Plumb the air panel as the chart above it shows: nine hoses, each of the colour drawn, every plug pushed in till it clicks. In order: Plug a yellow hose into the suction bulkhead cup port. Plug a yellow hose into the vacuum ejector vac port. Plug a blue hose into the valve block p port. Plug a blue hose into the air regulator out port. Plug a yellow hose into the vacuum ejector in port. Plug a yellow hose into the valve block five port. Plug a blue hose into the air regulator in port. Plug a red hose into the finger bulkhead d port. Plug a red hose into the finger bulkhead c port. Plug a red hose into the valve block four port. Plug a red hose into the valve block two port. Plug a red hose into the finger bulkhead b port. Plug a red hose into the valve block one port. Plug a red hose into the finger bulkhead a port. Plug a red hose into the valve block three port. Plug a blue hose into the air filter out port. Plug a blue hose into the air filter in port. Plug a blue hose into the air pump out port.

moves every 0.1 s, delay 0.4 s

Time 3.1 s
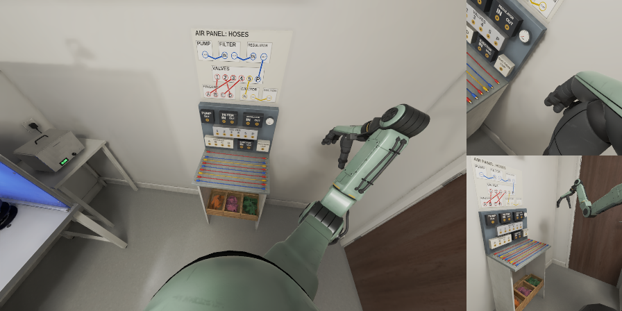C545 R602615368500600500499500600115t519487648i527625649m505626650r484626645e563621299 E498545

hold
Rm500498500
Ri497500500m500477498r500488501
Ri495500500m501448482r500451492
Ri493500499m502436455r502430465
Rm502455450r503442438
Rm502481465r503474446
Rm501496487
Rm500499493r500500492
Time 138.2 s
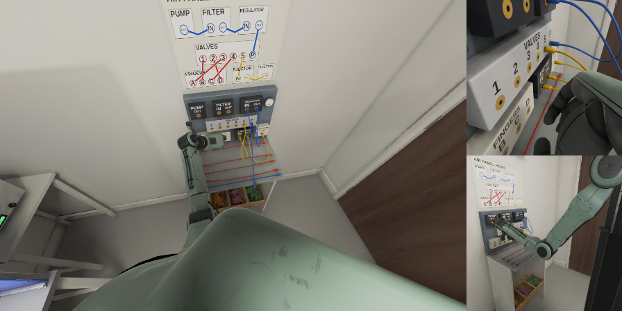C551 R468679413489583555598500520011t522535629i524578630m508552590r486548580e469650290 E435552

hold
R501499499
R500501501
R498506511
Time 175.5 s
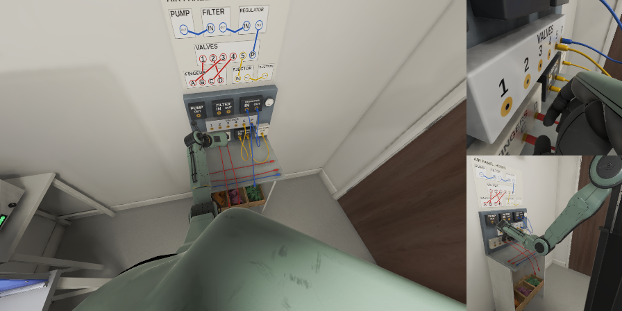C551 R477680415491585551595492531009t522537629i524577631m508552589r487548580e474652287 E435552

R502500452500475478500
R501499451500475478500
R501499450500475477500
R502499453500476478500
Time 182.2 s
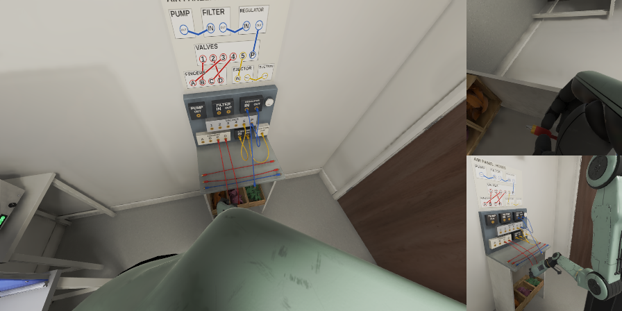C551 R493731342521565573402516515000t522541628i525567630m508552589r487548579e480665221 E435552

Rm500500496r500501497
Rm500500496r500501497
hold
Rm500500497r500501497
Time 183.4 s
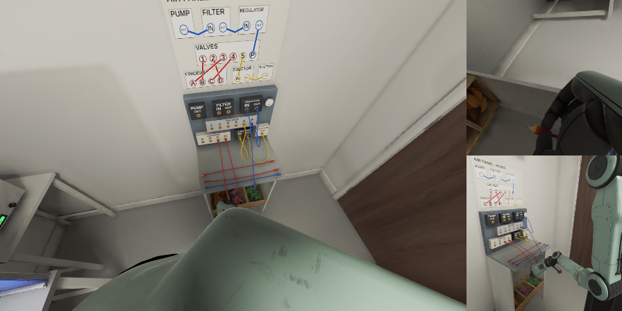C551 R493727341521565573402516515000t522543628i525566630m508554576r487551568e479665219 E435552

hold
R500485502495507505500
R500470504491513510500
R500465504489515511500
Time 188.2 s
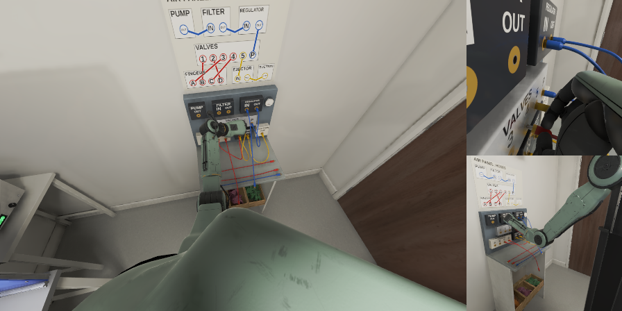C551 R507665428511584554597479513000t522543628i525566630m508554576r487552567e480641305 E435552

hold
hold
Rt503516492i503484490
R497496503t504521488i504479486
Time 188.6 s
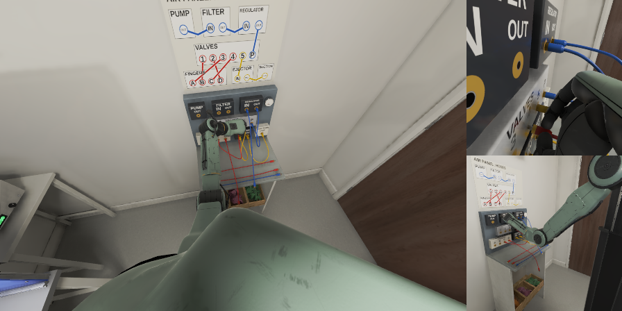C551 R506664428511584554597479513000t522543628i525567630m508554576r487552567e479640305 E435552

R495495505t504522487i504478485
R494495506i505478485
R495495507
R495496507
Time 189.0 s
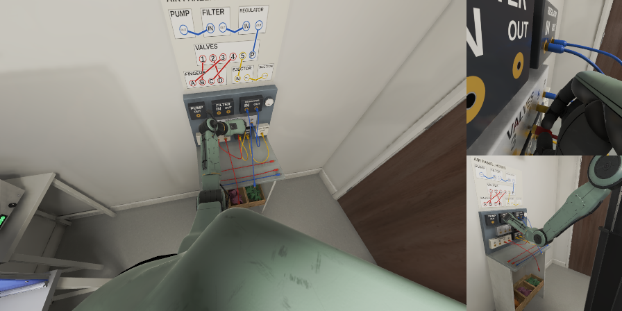C551 R506664428511584553597479513000t522543628i525567631m508554576r487552567e479640306 E435552

R496499506
R496499505
R496498505
R496498506
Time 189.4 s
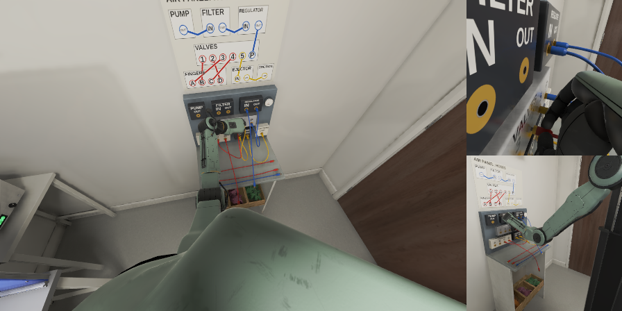C551 R505663430511584553597479513000t521544628i524567631m508554576r487552567e479639307 E435552

hold
hold
R495498507
hold
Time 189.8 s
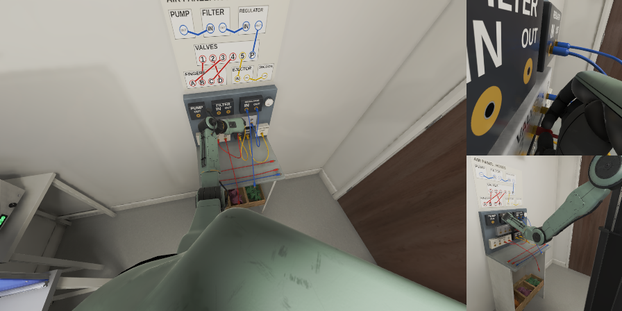C551 R505663430511584553597479513000t521544628i524567631m508554576r487552567e479638308 E435552

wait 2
R498500501500500500500t503515492i503484490
R497499501t501504498i501496498
R496498502500499500500t499500500i499500500
R496497501t500499500i499500500
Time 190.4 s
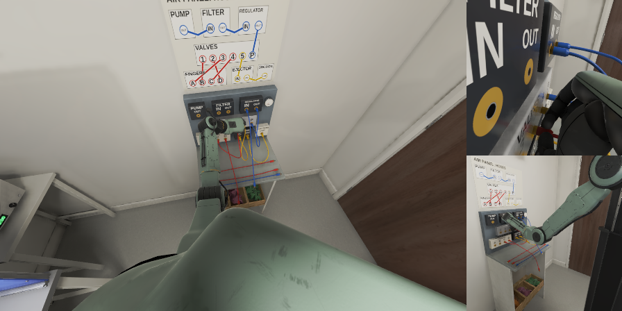C551 R505663431511584553597479513000t520544628i524567631m508554576r487552567e479638308 E435552

R498494498t500498500i500500499
R500489496t500497500i500500499
R501484491t500495500i500502498
R503484487t501495500i499506499m500499505r500498504
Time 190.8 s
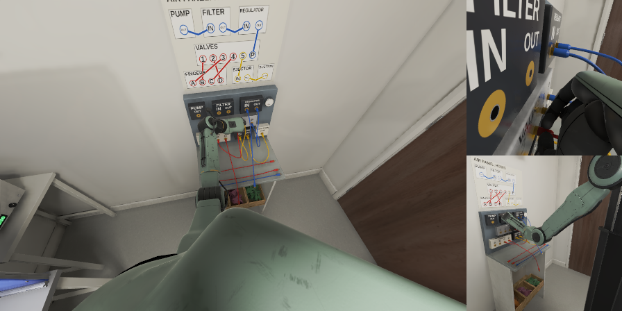C551 R505662430511584554597479513000t520544628i524570632m508554576r487552567e479638307 E435552

R503491490t501497501m500499507r500497507
R501497497t501499501m500500507r500497508
Rt501500501m499500507r500499507
Rm499500506r500499505
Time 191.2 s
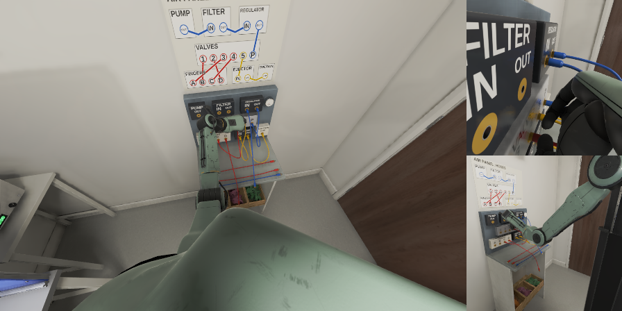C551 R505657427511584554597479514005t520539628i524572631m508553577r487552568e479640305 E435552

R500500497500499499500t501499500i500501500m500499505r500500503
R497501481497492492500t501497500i500502500m500500502
R494504465493484485500m500500501r500500501
R493505456492480481500t500498500m500500501
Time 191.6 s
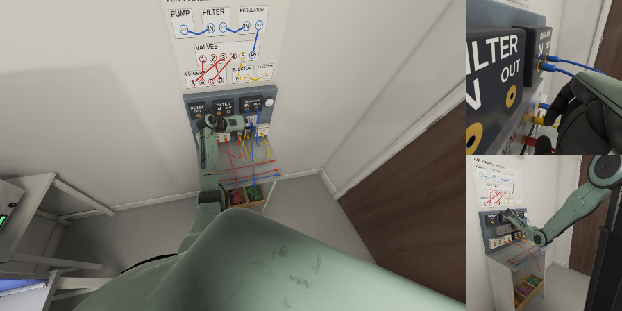C551 R505656426511584554597479514007t522538629i524575631m508553587r487549578e479640305 E435552

R492505452491478479500
R492507449490477477500
R492507448490476477500
R491507447490476477500
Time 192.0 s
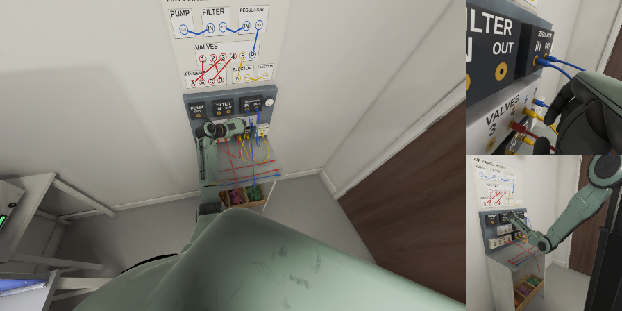C551 R504657413516586549587464535011t523535629i524577631m508552589r487548580e480651291 E435552

R491508445489475476500
R491508444489475476500
R491508445490475477500
R491508447490476478500
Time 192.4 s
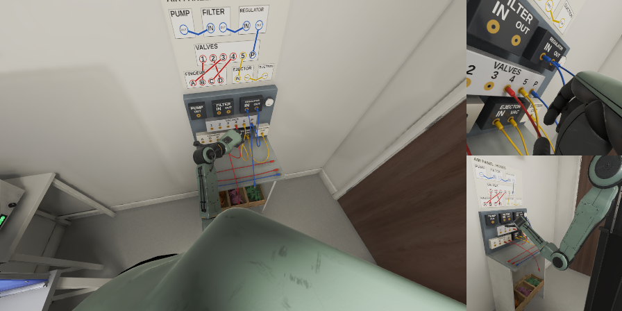C551 R500660390529585544552447567011t522535629i524577631m508552590r487548580e482663264 E435552

R492510450489477478500
R492515454489477478500
R493522459490477479500
R494531466490478479500
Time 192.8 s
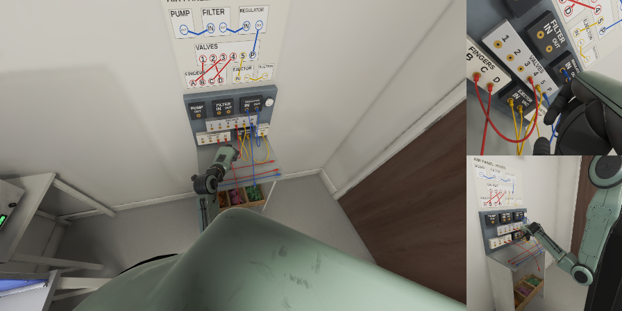C551 R496663366543579544504450586011t522535629i524577631m508552590r487548580e486667236 E435552

R494540474490478480500
R493550482491479481500
R494557488491480481500
R495560490491480481500
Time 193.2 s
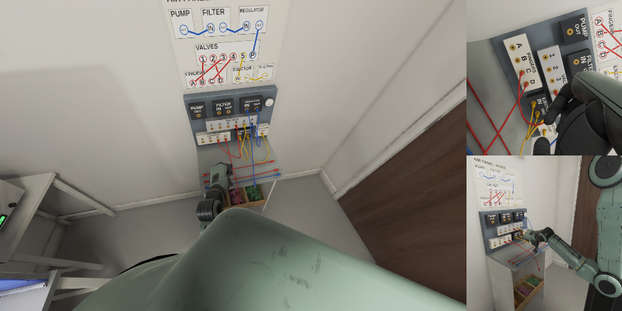C551 R493672349552570548460470587011t522535629i524577631m508552590r487548580e489664214 E435552

R495560492491480482500
R495561491491480482500
R495555492492482484500
R497532495495489490500
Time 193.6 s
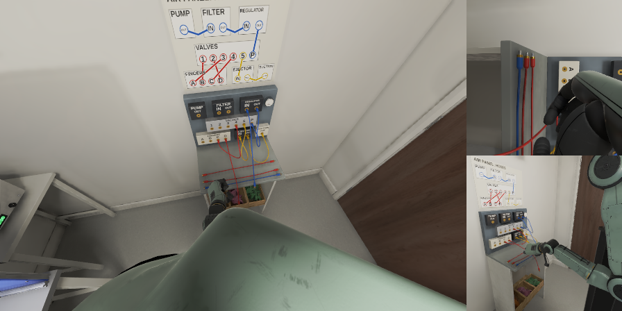C551 R491695343556561556430498572011t522535629i524577631m508552590r487548580e488661205 E435552

R499509499498496497500
hold
R500500500
R504501500
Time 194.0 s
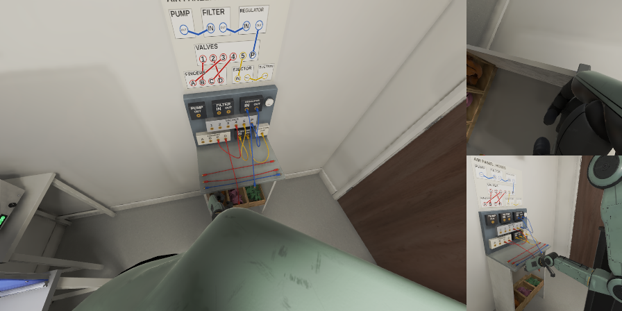C551 R489716340555555563417522552011t522535629i524577631m508552590r487548580e488662206 E435552

R518507501499500500500
R532513502499499500500
R538515503499499500500
R535513503
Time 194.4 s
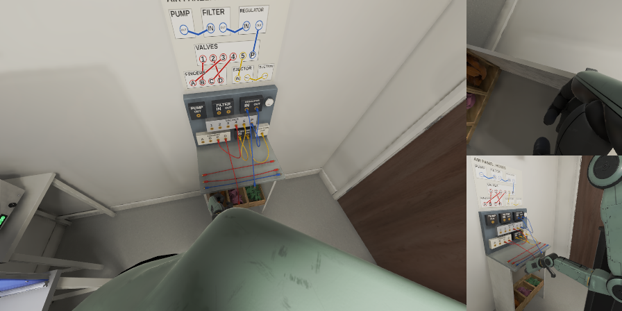C551 R490717340554556563417522551011t522535629i524577631m508552590r487548580e487662206 E435552

R520508501
R506502500
hold
hold
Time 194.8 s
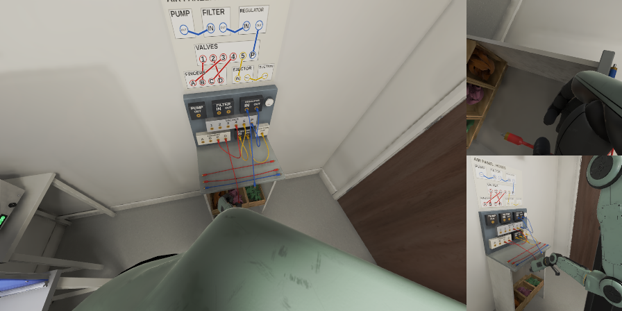C551 R504723341553557563416523550011t522535629i524577631m508552590r487548580e479663211 E435552

R502506505500499500500
R504512511500498500500
R505513512500498499500
R504512509
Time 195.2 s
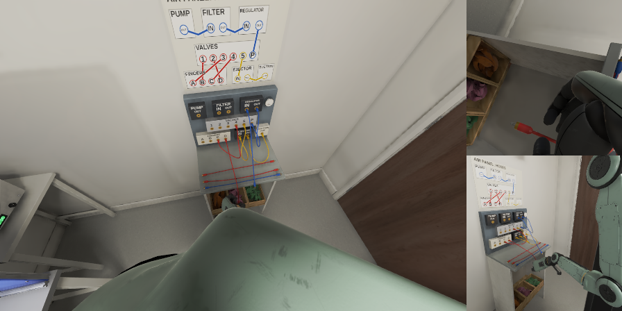C551 R506723341553556563416523550011t522535629i524577631m508552590r487548580e479663212 E435552

R503512503500499500500
R502512499
R501507499
hold
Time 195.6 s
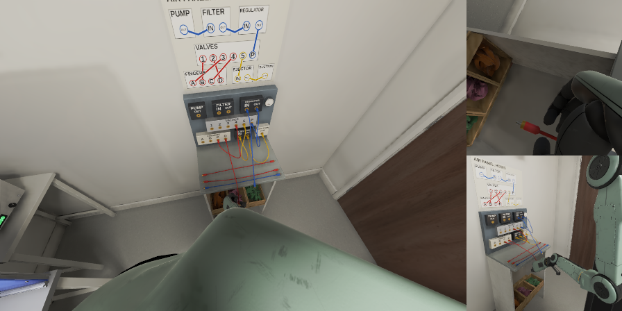C551 R508729345552556564415524548011t522535629i524577631m508552590r487548580e480664217 E435552

R500500500
hold
Rt500502500i500498500
Rt500505500i501495500
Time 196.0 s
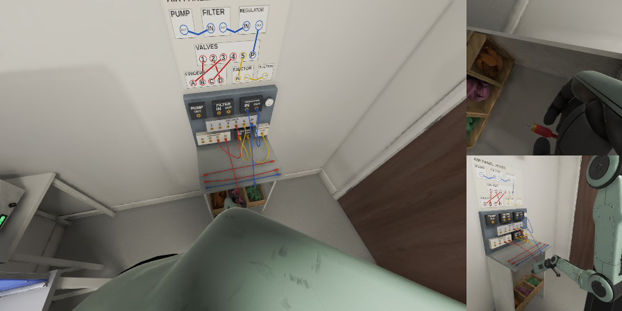C551 R508732345552556565415523547011t522535629i524577631m508552590r487548580e480665218 E435552

hold
Ri501495500
Ri500495500
Rt500501500i500495500
Rt500502500i500495500
Rt500501499i500498499
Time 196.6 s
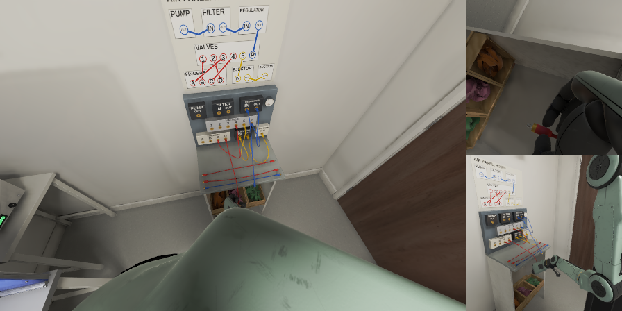C551 R508732345552556565415523547004t523540629i525572631m508552590r487548580e480665218 E435552

Rt501507496i502493495m500500497r500500497
Rt502513493i503488492m500499496r500500496
Rt502515492i503487492
Rt502515493i502486493m500500496r500500496
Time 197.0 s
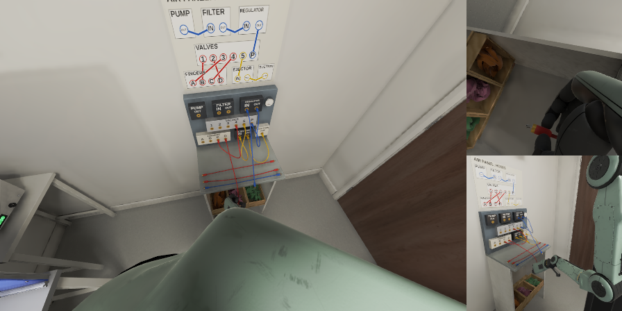C551 R508732345552556565415523547001t522540629i524568631m508552590r487548580e480665218 E435552

Rm500500496
Rm500500496r500500497
Rm500500496r500501497
hold
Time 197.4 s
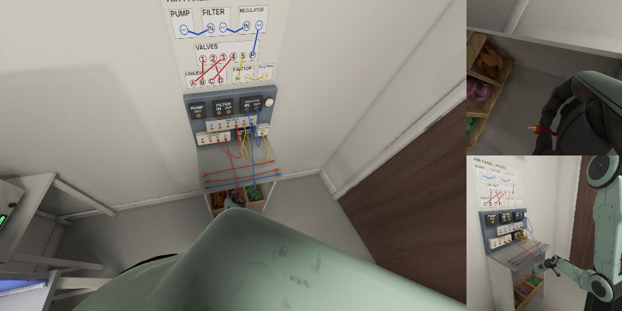C551 R508732345552556565415523547000t522542627i528566629m508551585r487548575e480665218 E435552

Rm500500496r500501497
hold
R500499500m500501498r500501497
R500494499
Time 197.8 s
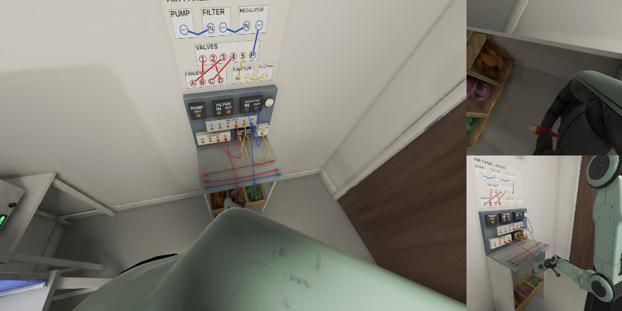C551 R508732345552556565415523547000t522542628i525567630m508552580r487549571e480665218 E435552

R501487498m500502499r500502499
R501478497
R501474496
R500483497
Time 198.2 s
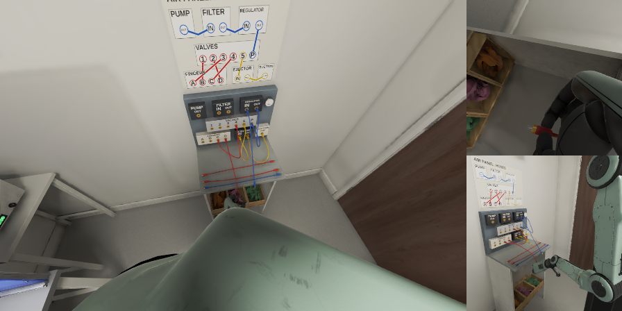C551 R508731345552556565415524547000t522542628i525567630m508553577r487550568e480665218 E435552

R500495499
hold
hold
R500484502496505506500
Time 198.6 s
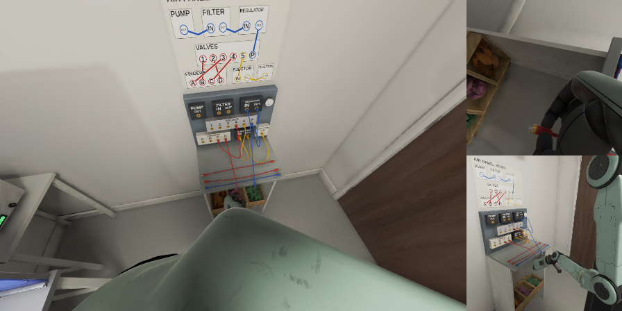C551 R509722344551556565415523547000t522542628i525567630m508554576r487552568e479664215 E435552

R500467504491509513500
R500461505489511516500
R500461507488513519500
R500459511487515523500
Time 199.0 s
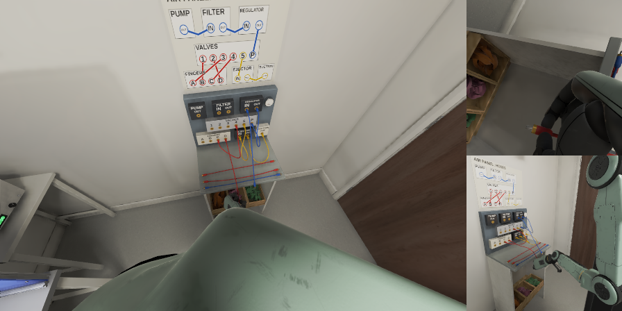C551 R509719344551559562416521549000t522542628i525567630m508554576r487552568e479664215 E435552

R500458515485516526500
R499459519483517530500
R498461521483518532500
R499462522483519532500
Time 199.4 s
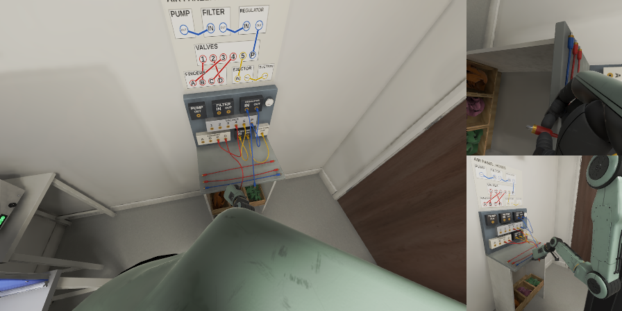C551 R508703346540582541422507562000t522542628i525566630m508554576r487552568e483666227 E435552

R499464522484519532500
R498465522486520531500
R496466522490523529500
R494467523494527525500
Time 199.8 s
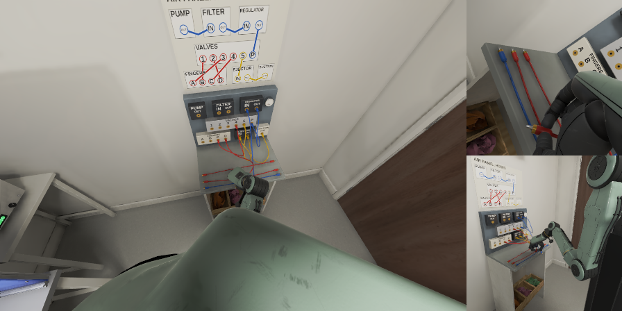C551 R506687353505599513442492581000t522542628i525566630m508554576r487552568e493665251 E435552

R492469523498529521500
R490472523501531516500
R489475523503532513500
R488478522503530511500
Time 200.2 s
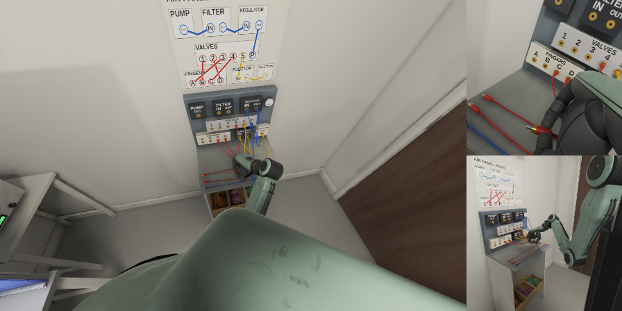C551 R502672363464593504479488597000t522542628i525566630m508554576r487552568e499662263 E435552

R488480522503529509500
R489485523502529507500
R488492526501528506500
R487496528500528505500
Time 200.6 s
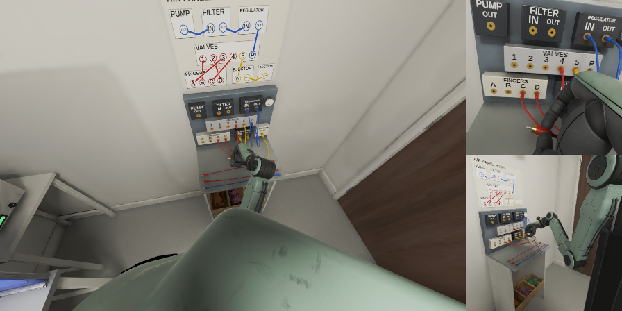C551 R497660374451584526527486595000t522542628i525566630m508554576r487552568e495663261 E435552

R487501530498527503500
R487507532496526501500
R487511534495526501500
R487512534495525501500
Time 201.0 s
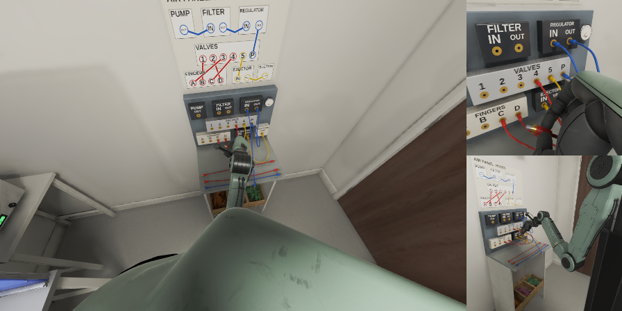C551 R493655387458579546565490575000t522542628i525566630m508554576r487552568e490663264 E435552

R487512533494522500500
R488513532494521499500
R490512531495519500500t504514493
R491510530496516500500
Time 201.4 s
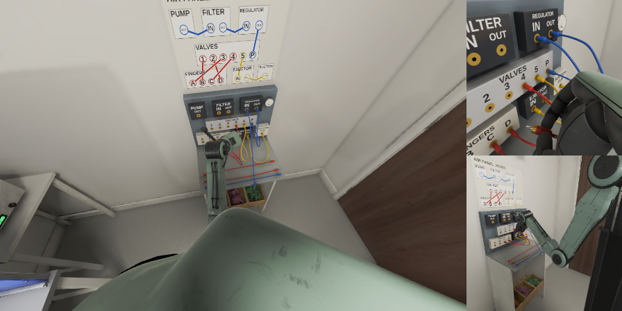C551 R488659401475581553589497545000t522542628i525566630m508554576r487552568e483658278 E435552

R493506523497511500500
R497502510
R500500501
hold
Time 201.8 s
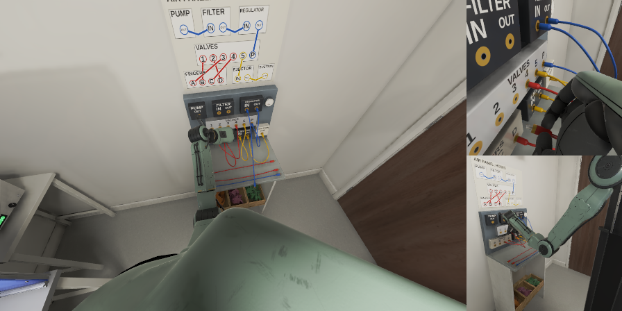C551 R485665415490585552598500518000t523542628i525566630m508554576r487552568e476647296 E435552

hold
hold
hold
hold
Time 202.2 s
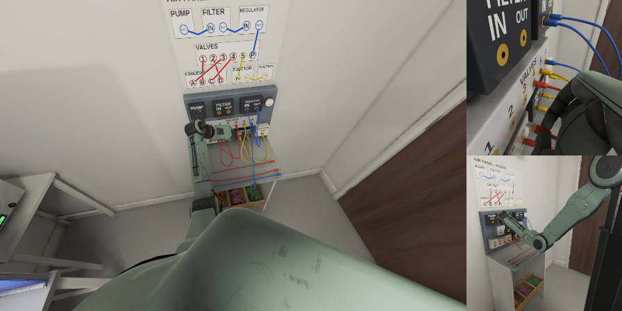C551 R484665418492585551599500514000t524542628i525566630m508554576r487552568e474644300 E435552

hold
hold
R498501504499498499500
R497501507499496499500
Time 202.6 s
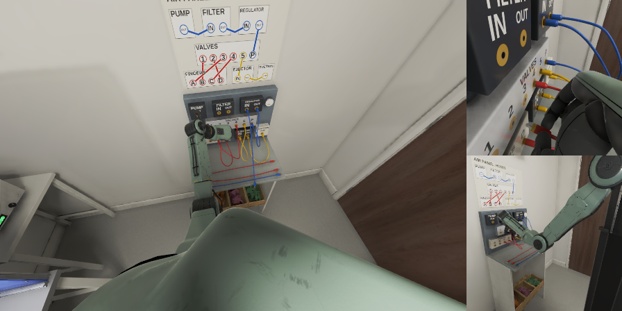C551 R484665418492585551599500515000t524542628i525566630m508554576r487552568e474644300 E435552

R497500509
R498500509500499500500
R498500507
R498499506
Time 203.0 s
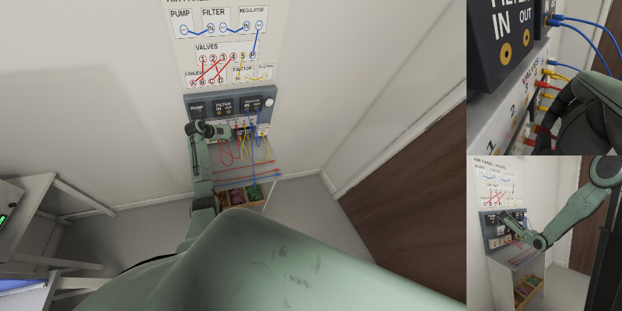C551 R483666420491586550598500518000t524542628i525566630m508554576r487552568e474643301 E435552

R498496504
R499493502t501515493i503485491
R499494501
hold
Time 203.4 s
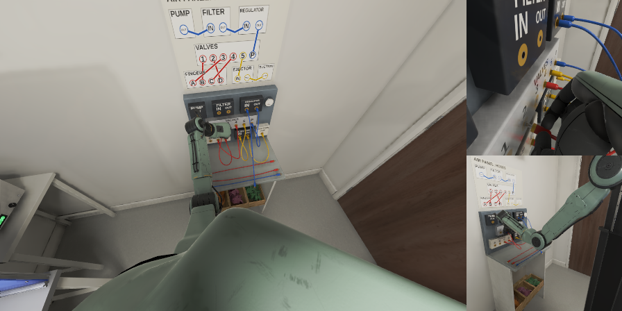C551 R482666423491586550598500518000t524542628i525566630m508554576r487552568e474641303 E435552

hold
hold
hold
Rt503518491i504482488
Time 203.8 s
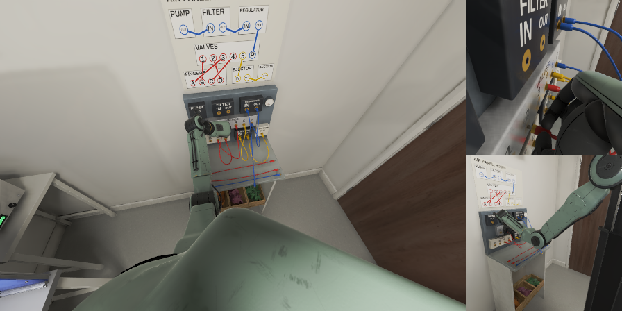C551 R482664423491586550598500518000t523543628i525566631m508554576r487552568e473641304 E435552

R497496503t503522488i504479485
R496495505i505479485
R495494507t504523487i505477484
R496494507
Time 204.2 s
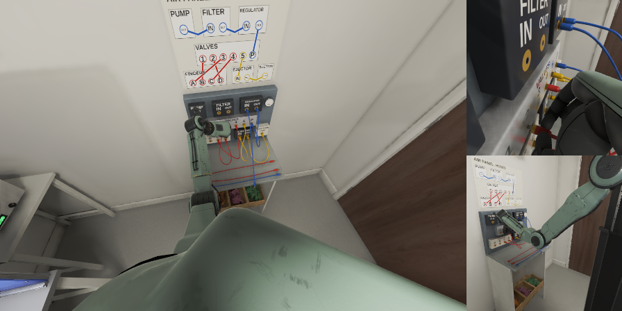C551 R482664423491586550598500518000t523543628i525566631m508554576r487552568e473641304 E435552

R496496506
R496498506
R497497506
hold
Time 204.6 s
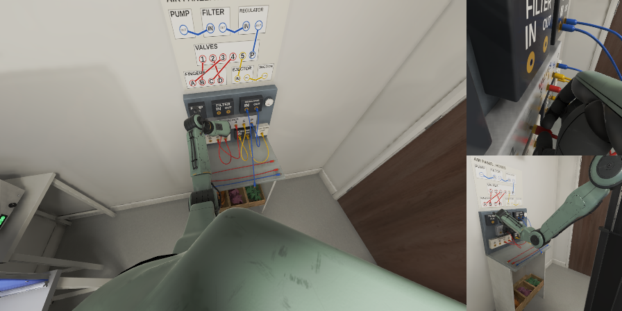C551 R481664425491586550598500518000t522544628i524567631m508554576r487552568e473639306 E435552

R496497506
hold
hold
R496497506
